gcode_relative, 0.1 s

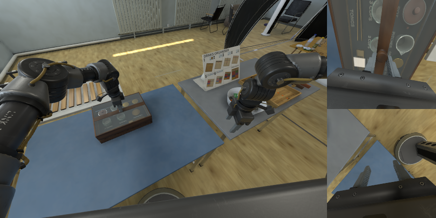R 401 -360 222, 0 0 -100, -98 22 0, 64. L 658 215 113, 0 0 -100, 96 27 0, 29. Base. Camera 128 -8 692, 65 -7 -76, -11 -99 0

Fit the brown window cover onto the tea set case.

T2 G91 G1 X0.0 Y-0.4 Z-1.6 A0.0 B0.0 C0.0 S18.2
